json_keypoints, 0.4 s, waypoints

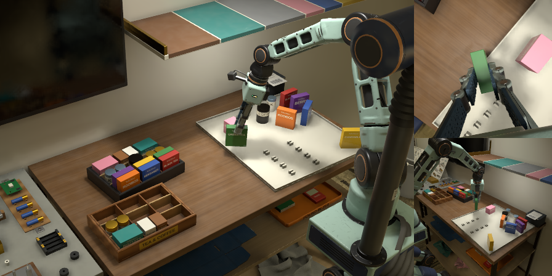R 577 19 126, 17 20 -96, 79 -61 1, 23. Base. Camera -628 1072 1163, 66 -50 -56, -59 -81 3
{"arm": {"points": [556.9, -5.5, 242.0, 560.2, 32.2, 126.1, 594.4, 5.9, 126.6]}, "base": [0.0, 0.0, 0.000]}

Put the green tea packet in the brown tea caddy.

{"arm": {"points": [547.9, 91.1, 250.5, 547.8, 127.7, 134.6, 581.1, 108.2, 134.9]}}
